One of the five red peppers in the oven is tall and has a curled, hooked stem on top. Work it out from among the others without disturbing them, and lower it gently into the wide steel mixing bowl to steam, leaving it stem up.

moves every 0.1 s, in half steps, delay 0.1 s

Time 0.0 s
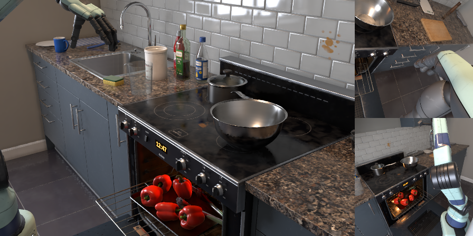C523 R438557513500600500598500481096t515488623i521606624m504606625r487607622l472604602e333561531

hold
R504506499500498500500
R510514496500494503500
R522532494501488504500
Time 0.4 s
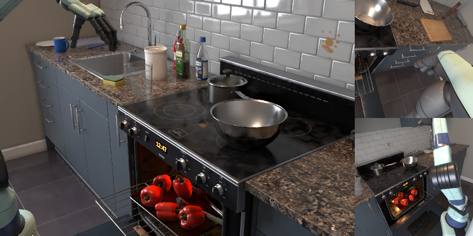C523 R438557513500600500598500481096t515488623i521606624m504606625r487607622l472604602e333560531

R533552492501482507500
R546574489501474510500
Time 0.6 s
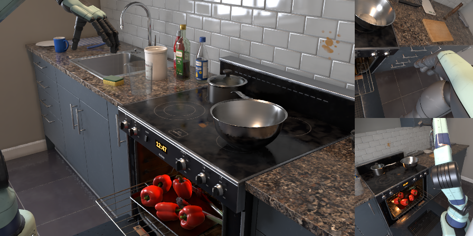C523 R439558513499600500599501483096t515488623i521606624m504606625r487607622l472604602e334560530

R556594488500468513500e522472455
R562608486499462511500e528468447
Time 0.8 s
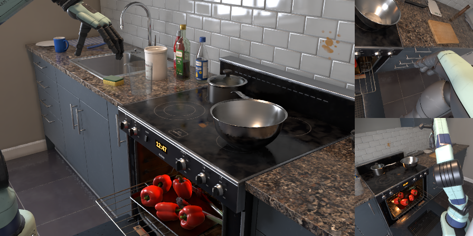C523 R442564512496600500599504490096t515488623i521606624m504606625r487607622l472604602e334558527

R563616488499460511500e533466440
R560620487499458508500e535466433
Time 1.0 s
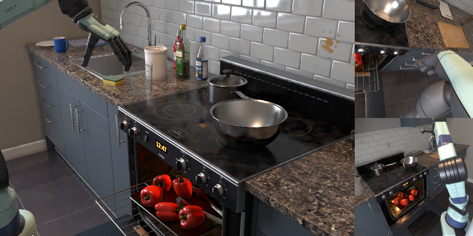C523 R447573511492600500600508500096t515488623i521606624m504606625r487607622l472604602e337556523

R559622489498460507500
R556626491498460504500
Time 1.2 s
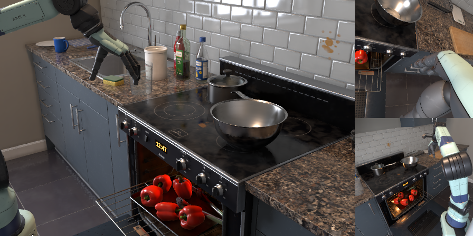C523 R451580510490600499599510509096t515488623i521606624m504606625r487607622l472604602e339553518

R553628494498460501500
R547630496502462499500
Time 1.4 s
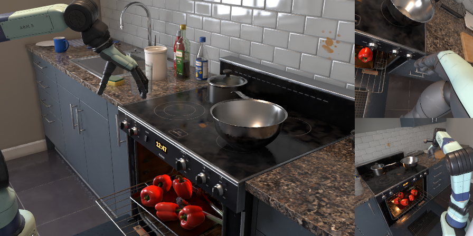C523 R457592509488599497597513523096t515488623i521606624m504606625r487607622l472604602e343550511

R543632500503464495500
R538634504505468493500
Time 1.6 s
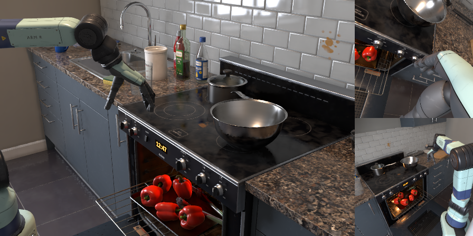C523 R461603509488599495593513533096t515488623i521606624m504606625r487607622l472604602e347548504

R532636507508470491500
R526638512511474491500
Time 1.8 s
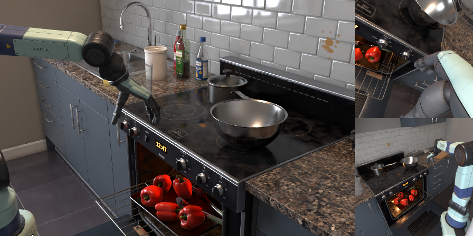C523 R464614509490599495590511542096t515488623i521606624m504606625r487607622l472604602e351546496

R522640516514480488500
R518640521518486487500e582508392
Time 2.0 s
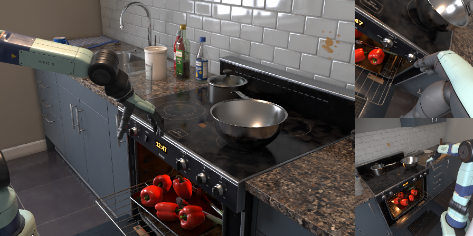C523 R467625510492600497586508550096t515488623i521606624m504606625r487607622l472604602e357545488

R512640526521492487500e588516384
R509636532522500486500
